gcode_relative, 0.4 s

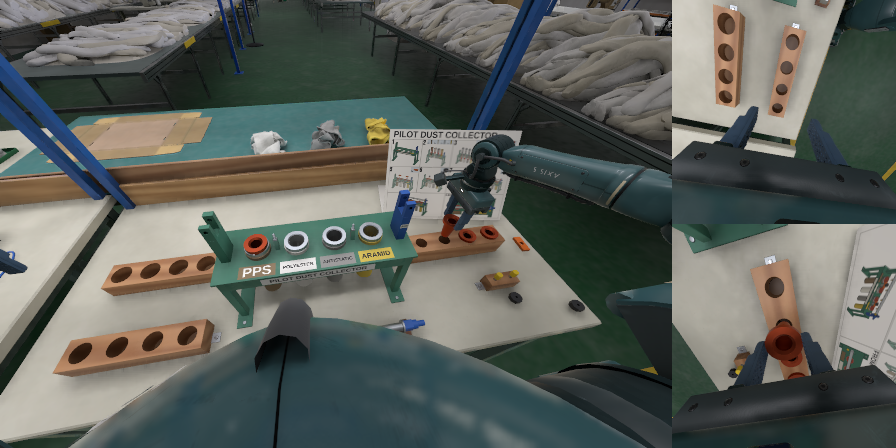R 478 -414 157, 0 0 -100, 100 0 0, 48. L 316 430 331, 1 0 -100, -100 0 -1, 70. Base. Head -10 48. Camera 107 -13 619, 66 -11 -75, -17 -99 0

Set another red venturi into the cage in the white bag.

T1 G91 G1 X18.4 Y62.5 Z64.6 A0.0 B0.0 C0.0 S42.0
